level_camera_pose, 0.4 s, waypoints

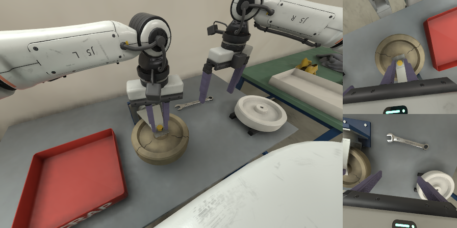R 175 284 385, 0 100 0, 90 0 44, 128. L -39 317 255, 0 100 0, -97 0 -25, 29. Base. Head -29 46. Camera 451, 0 71 70, 100 0 0
R544571346500600500590500544128 L490579314500600500403500475029 B500500500 E500500

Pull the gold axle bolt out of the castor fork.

L490580314500600500424500565029
